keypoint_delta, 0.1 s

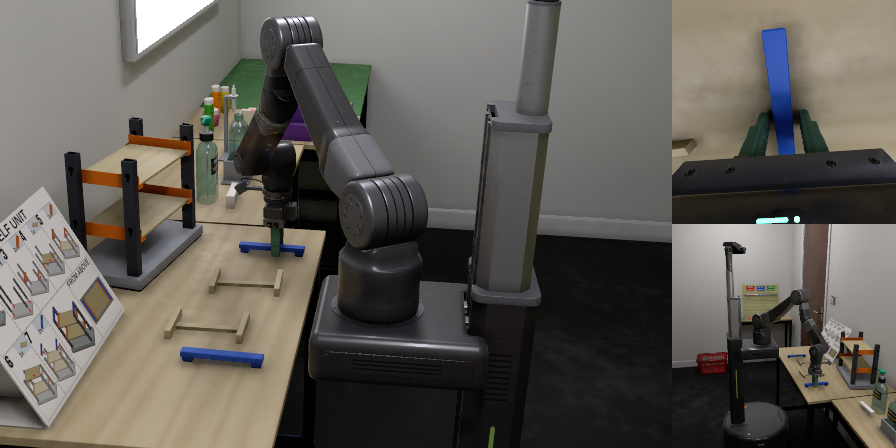R -110 872 1997, 1 100 0, 11 0 99, 34. Base. Camera 1669, 1 37 93, 100 -3 0

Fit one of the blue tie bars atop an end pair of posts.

R501500499502500536494500468 B500500500
